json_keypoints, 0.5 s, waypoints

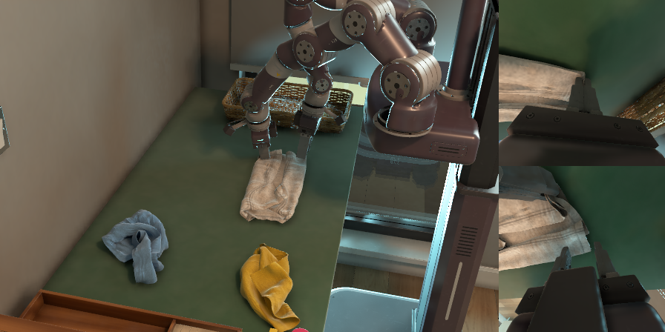R 317 -113 813, 12 8 -99, -4 -99 -9, 46. L 428 -83 801, -10 -30 -95, 26 -93 27, 4. Base. Camera 117 1473 1744, 19 -83 -53, -97 -24 2
{"right": {"points": [302.3, -123.5, 931.7, 318.7, -80.7, 816.1, 315.8, -146.2, 810.1]}, "left": {"points": [439.7, -46.9, 914.9, 430.7, -94.3, 804.4, 424.7, -72.2, 798.0]}, "base": [0.0, 0.0, 0.000]}

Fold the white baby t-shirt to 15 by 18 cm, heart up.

{"right": {"points": [302.0, -117.0, 918.9, 318.8, -79.7, 801.4, 315.8, -145.5, 798.6]}, "left": {"points": [439.7, -47.2, 914.6, 430.2, -92.9, 803.6, 425.0, -74.2, 798.2]}, "base": [0.1, 0.0, 0.000]}
